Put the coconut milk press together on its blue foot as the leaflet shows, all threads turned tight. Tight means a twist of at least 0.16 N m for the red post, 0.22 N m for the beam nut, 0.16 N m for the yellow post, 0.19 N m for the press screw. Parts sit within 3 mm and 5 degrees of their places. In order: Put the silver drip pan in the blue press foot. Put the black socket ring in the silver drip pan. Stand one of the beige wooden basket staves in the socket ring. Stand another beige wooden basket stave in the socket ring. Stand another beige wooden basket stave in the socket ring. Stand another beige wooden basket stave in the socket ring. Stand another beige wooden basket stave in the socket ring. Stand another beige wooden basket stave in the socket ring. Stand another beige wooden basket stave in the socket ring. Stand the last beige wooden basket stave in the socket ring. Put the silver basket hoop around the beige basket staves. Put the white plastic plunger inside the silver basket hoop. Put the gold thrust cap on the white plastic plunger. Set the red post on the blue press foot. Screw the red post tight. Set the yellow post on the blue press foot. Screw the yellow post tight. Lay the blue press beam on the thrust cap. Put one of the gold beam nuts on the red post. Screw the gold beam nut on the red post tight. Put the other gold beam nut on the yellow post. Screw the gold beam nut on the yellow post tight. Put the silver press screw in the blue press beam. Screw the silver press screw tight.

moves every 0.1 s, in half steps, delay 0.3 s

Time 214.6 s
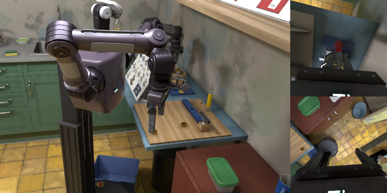C527 R516628448500600500470500405110e440559450 L563675729500600500597500526025e514591660

L497498497500614500500
L497498497500614500500
L499498499500614500500
L497498497500614500500
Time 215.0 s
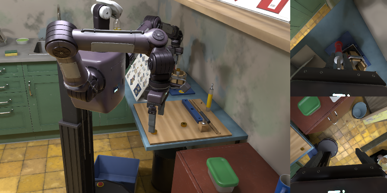C527 R516628448500600500470500405110e440559450 L562675729500600500581500441025e515588658

L497498497500614500500
L497498497500614500500
L499498496500614500500
L499498496500614500500e504522507
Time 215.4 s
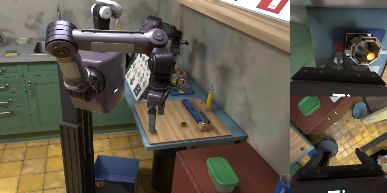C527 R516628448500600500470500405110e440559450 L562675729500600500506500400025e516589658

L499498496500614500500
L499498496500614500500
L499498496500616500500
L497498494500616500500
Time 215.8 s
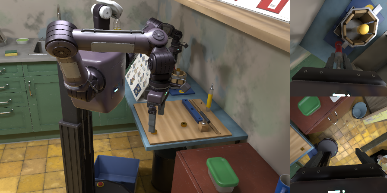C527 R516628448500600500470500405110e440559450 L562675729500600500426500432025e518593659

L497498494500614500500
L497498494500614500500
L496498496500614500500
L496498496500614500500
